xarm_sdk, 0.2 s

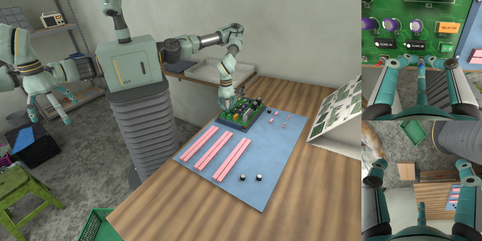R 355 -281 318, 0 0 -100, 0 100 0, 142, tips 0 -82 147, 71 41 147, -71 41 147. L 246 438 54, 4 6 -100, 91 -42 1, 13, tips 0 14 146, 13 -9 146, -12 -8 145. Base. Camera 996 19 624, -79 16 -59, 28 95 -12
right.set_servo_cartesian([354.9, -281.4, 317.6, 179.9, -0.2, -180.0])
right.set_gripper_position(850)
right.move_thumb(0.0, -81.8, 146.7)
right.move_index(70.7, 40.8, 146.7)
right.move_middle(-70.7, 40.8, 146.7)
left.set_servo_cartesian([246.3, 438.5, 53.7, 179.3, -4.0, 65.5])
left.set_gripper_position(78)
left.move_thumb(0.0, 13.8, 145.6)
left.move_index(13.2, -8.6, 146.0)
left.move_middle(-11.8, -7.6, 145.0)
base.move(0.0, 0.0, 0.0)

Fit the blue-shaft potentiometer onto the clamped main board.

right.set_servo_cartesian([354.6, -281.3, 317.9, 179.9, -0.1, -180.0])
left.set_servo_cartesian([246.3, 438.7, 57.0, 179.4, -3.9, 65.5])
left.set_gripper_position(128)
left.move_thumb(0.0, 19.8, 145.6)
left.move_index(17.3, -10.1, 146.0)
left.move_middle(-16.8, -10.1, 145.5)
base.move(0.1, 0.0, 0.0)
